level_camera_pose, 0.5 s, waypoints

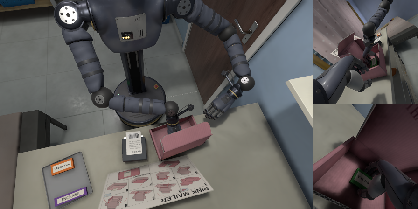R 141 898 184, 0 100 0, 35 0 -94, 54, tips 15 11 124, 21 80 126, 4 80 126, -13 80 122, -28 77 110. L 298 796 299, -30 93 -23, 73 37 57, 25, tips 15 -27 124, 21 -67 125, 4 -67 125, -12 -67 121, -27 -69 109. Base. Camera 1739, 3 92 39, 100 -4 0
R535724296500600500535500406054t500500500i500500500m500500500r500500500l500500500 L575699325470593477573537557025t500500500i500500500m500500500r500500500l500500500 B500500500

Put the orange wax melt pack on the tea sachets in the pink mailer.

R535724296500600500534500406066t500495500i500507500m500507500r500508500l501512500 L574699325470593477573537557025r500499500l500499500
